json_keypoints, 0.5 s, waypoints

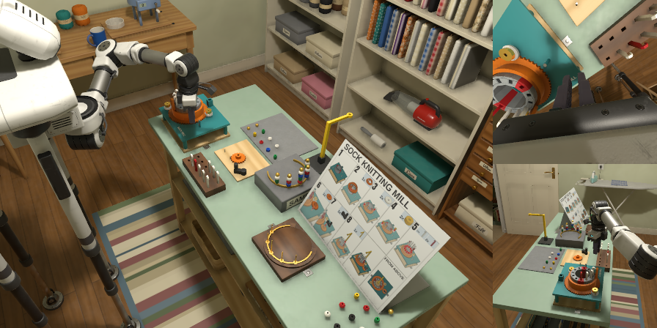R 611 -21 160, -1 1 -100, -44 -90 0, 12. Base. Camera 179 -1167 1083, 36 62 -69, 86 -50 0
{"arm": {"points": [612.1, -21.4, 279.9, 618.4, -6.1, 160.0, 604.2, -35.2, 159.9]}, "base": [0.0, 0.0, 0.000]}

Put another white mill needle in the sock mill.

{"arm": {"points": [576.8, -89.9, 264.7, 591.2, -85.2, 144.5, 560.1, -94.3, 144.8]}}
